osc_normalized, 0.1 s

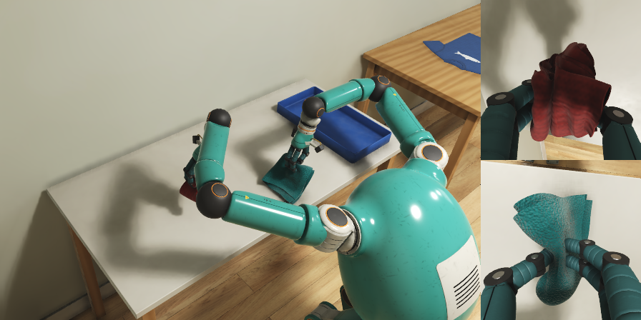R 431 15 898, 0 19 -98, -11 98 19, 9, tips 0 -15 143, 12 11 146, -12 11 146. L 537 358 935, 8 30 -95, -13 -94 -31, 10, tips 0 12 144, 12 -16 146, -12 -15 146. Base. Camera -370 977 1976, 57 -50 -65, -63 -78 5

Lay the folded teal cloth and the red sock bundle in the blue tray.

[-0.008, 0.024, 0.102, -0.036, -0.005, 0.040, 1.00, 0.000, 0.000, 0.000, 0.000, 0.000, 0.000, 0.000, 0.000, 0.000, 0.034, -0.148, 0.043, -0.025, 0.002, 0.090, 1.00, 0.000, 0.000, 0.000, 0.000, 0.000, 0.000, 0.000, 0.000, 0.000, 0.000, 0.000, 0.000]
